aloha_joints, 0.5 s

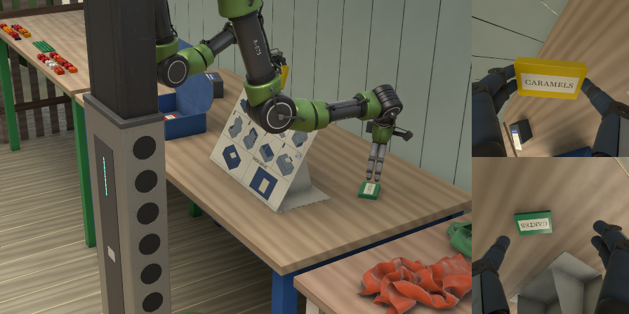R joints 9 9 82 33 -69 127, 563 -235 110, -5 4 -100, -77 -64 1, 117, tips 0 -68 146, 12 66 147, -12 67 146. L joints 10 1 109 14 -103 18, 572 283 234, 70 12 -70, -59 -46 -66, 83, tips 0 49 145, 12 -51 146, -12 -51 147. Torso joints 785. Base. Camera -779 -1590 995, 49 77 -42, 85 -53 0
[0.182, 0.025, 1.907, 0.242, -1.802, 0.323, 0.66, 0.000, 0.049, 0.145, 0.012, -0.051, 0.146, -0.012, -0.051, 0.147, 0.156, 0.165, 1.431, 0.578, -1.196, 2.209, 0.93, 0.000, -0.068, 0.146, 0.012, 0.066, 0.147, -0.012, 0.067, 0.146, 0.785, 0.000, 0.000, 0.000]

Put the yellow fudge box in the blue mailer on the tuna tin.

[0.531, -0.168, 2.323, 0.058, -1.914, -0.650, 0.54, 0.000, 0.038, 0.145, 0.012, -0.040, 0.146, -0.012, -0.042, 0.147, 0.051, 0.200, 1.364, 0.548, -1.102, 2.280, 0.93, 0.000, -0.068, 0.146, 0.012, 0.066, 0.146, -0.012, 0.066, 0.146, 0.785, 0.000, 0.000, 0.000]
